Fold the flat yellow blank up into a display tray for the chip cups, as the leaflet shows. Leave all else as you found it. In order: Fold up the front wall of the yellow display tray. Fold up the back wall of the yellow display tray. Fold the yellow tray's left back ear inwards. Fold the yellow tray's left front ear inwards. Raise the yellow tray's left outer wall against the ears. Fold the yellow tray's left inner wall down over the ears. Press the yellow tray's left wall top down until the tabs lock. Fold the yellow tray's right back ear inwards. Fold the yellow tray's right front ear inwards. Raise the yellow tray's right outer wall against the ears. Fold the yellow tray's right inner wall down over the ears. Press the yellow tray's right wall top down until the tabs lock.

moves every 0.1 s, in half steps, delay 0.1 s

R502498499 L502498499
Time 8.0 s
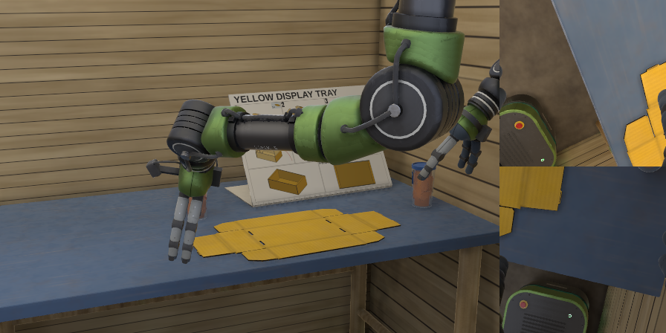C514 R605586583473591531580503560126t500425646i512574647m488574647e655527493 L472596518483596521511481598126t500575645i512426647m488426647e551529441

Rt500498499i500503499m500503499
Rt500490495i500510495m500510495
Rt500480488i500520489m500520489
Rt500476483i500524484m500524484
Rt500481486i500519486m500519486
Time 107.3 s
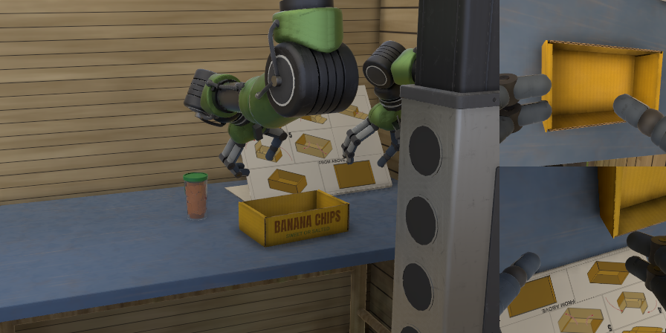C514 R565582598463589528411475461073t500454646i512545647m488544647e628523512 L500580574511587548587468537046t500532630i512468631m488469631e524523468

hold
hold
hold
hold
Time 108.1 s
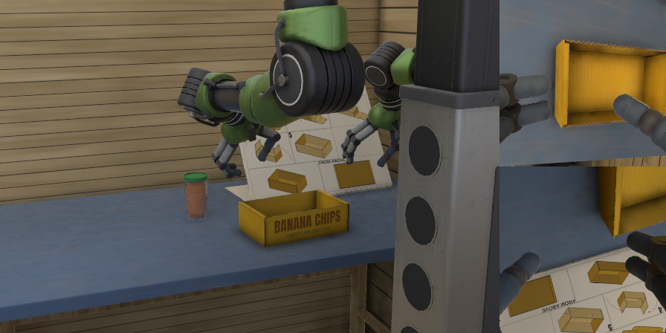C514 R564582598464589529411476462073t500454646i512545647m488544647e628523512 L499580573509587548588470538046t500532630i512468631m488469631e524523468

R502500496
hold
hold
hold
hold
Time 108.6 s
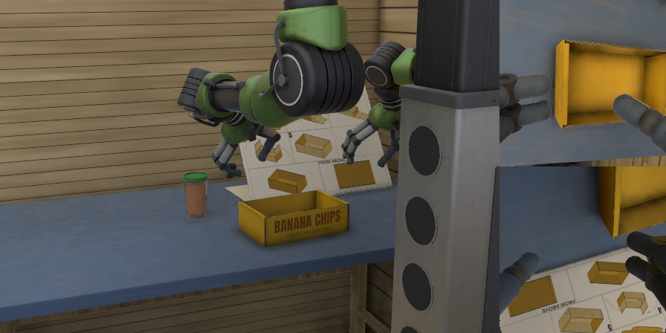C514 R565582598464589529411476462073t500454646i512545647m488544647e628523512 L499580573509587548588470538046t500532630i512468631m488469631e524523468

hold
hold
hold
hold
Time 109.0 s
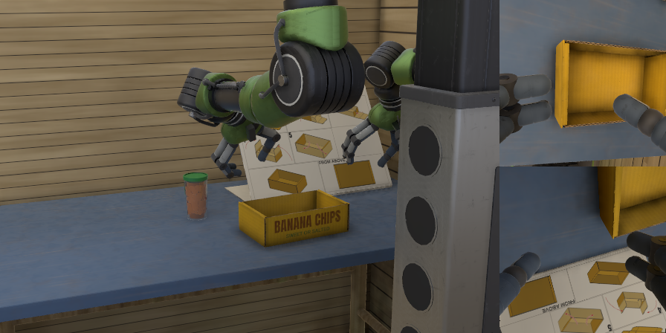C514 R565582598464589529411476462073t500454646i512545647m488544647e628523512 L499581573509587548588470538046t500532630i512468631m488469631e524523468

hold
hold
hold
hold
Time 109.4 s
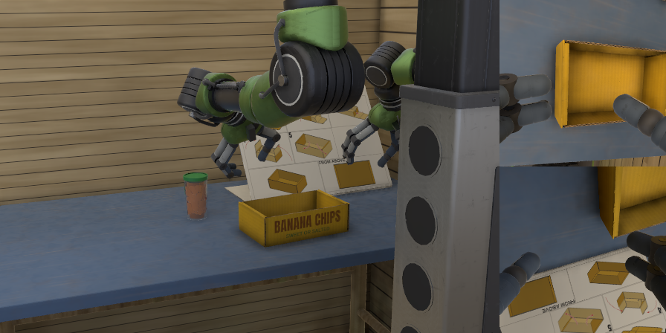C514 R565582598464589529411476462073t500454646i512545647m488544647e628523512 L499581573509587548588470538046t500532630i512468631m488469631e524523468

done
